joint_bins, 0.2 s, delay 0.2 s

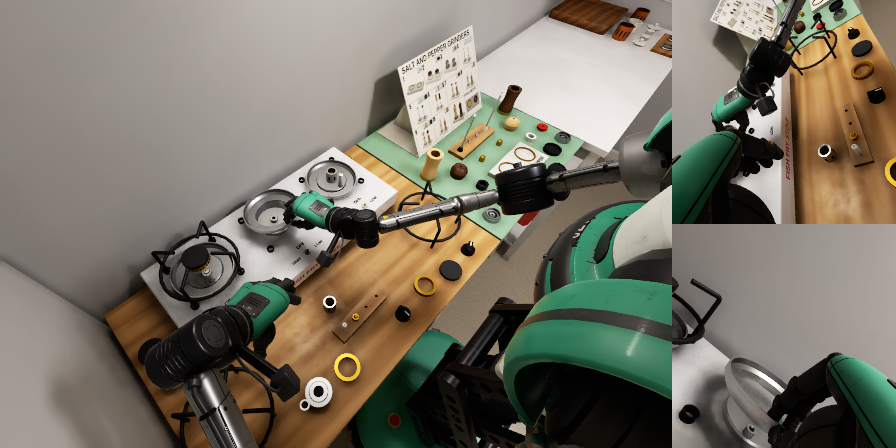R joints 38 2 -69 69 -31 -51 79, 566 113 130, 52 9 -85, 84 15 53, 0, tips 15 42 123, 24 55 125, 5 55 125, -10 42 56, -22 42 51. L joints -10 53 18 115 89 -88 -54, 347 324 244, 0 0 -100, -35 94 0, 96, tips 15 12 123, 21 -106 124, 4 -106 125, -13 -107 122, -28 -104 102. Torso joints 414. Base. Camera 157 390 790, 40 -43 -81, -71 -71 2

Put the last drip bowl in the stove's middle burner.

128 127 128 126 131 128 126 0 128 128 128 128 128 128 128 128 128 128 128 128 128 128 128 128 128 128 128 128 128 128 255 128 128 128 128 128 128 128 128 128 128 128 128 128 128 128 128 128 128 128
